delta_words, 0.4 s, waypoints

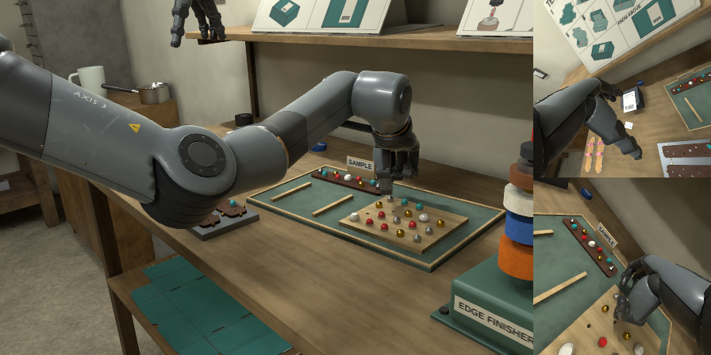R 198 354 834, 0 100 0, 48 0 87, 7, tips 17 29 107, 25 63 109, 6 44 75, -13 41 66. L -139 69 989, 0 100 0, -57 0 -82, 96, tips 17 13 122, 29 -106 123, 6 -107 125, -18 -107 121. Camera 392, -3 35 94, 100 8 0

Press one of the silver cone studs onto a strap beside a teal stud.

R right 2 down 3 near 1 tipaway 0 open 1t500500500i499501500m500500500r500500500 L left 1
